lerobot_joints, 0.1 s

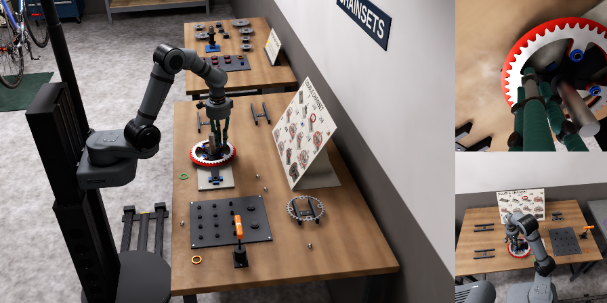R joints 16 -50 25 110 -13 53 10, 496 147 53, 0 1 -100, 15 -99 -1, 22. Torso joints 722. Base. Camera 448 -1403 1070, 4 82 -57, 100 -8 -5
{"j1.pos": 16.4, "j2.pos": -49.9, "j3.pos": 24.6, "j4.pos": 109.8, "j5.pos": -13.5, "j6.pos": 53.1, "j7.pos": 10.5, "grip.pos": 17, "t1.pos": 722.3, "forward.pos": 0.0, "left.pos": 0.0, "turn_left.pos": 0.0}

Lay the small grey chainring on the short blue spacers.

{"j1.pos": 16.0, "j2.pos": -49.3, "j3.pos": 22.9, "j4.pos": 108.9, "j5.pos": -14.4, "j6.pos": 56.2, "j7.pos": 9.5, "grip.pos": 17, "t1.pos": 722.4, "forward.pos": 0.1, "left.pos": 0.2, "turn_left.pos": 0.0}
